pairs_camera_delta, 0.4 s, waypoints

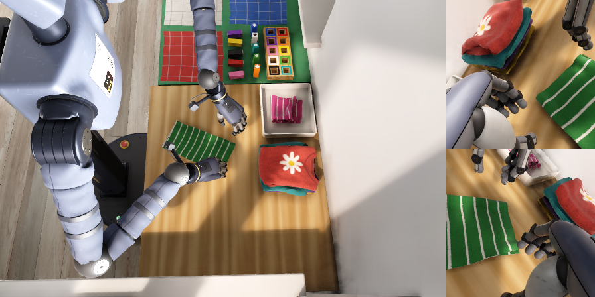R -53 80 1236, -2 31 95, 89 -43 16, 65, tips 15 7 125, 21 87 125, 4 87 125, -13 87 122, -28 89 109. L 20 -76 1292, -3 42 91, -79 -57 24, 35, tips 15 -22 124, 21 -72 125, 4 -72 126, -13 -72 121, -28 -74 109. Base. Camera 1985, 1 -37 -93

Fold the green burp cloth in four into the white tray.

R: position x=+12 y=+15 z=+0 rotation rx=+1.1 ry=+7.9 rz=+21.2 grip=+1 thumb thumb_x=+0 thumb_y=+0 thumb_z=+0 index index_x=+0 index_y=+0 index_z=+0 middle middle_x=+0 middle_y=+0 middle_z=+0 ring ring_x=+0 ring_y=-1 ring_z=+0 little little_x=+0 little_y=+0 little_z=+0 | L: position x=-1 y=+56 z=+0 rotation rx=+0.2 ry=+1.1 rz=+2.5 thumb thumb_x=+0 thumb_y=+0 thumb_z=+0 index index_x=+0 index_y=+0 index_z=+0 middle middle_x=+0 middle_y=+0 middle_z=+0 ring ring_x=+0 ring_y=+0 ring_z=+0 | base forward=+0 left=+0 turn_left=+0.0
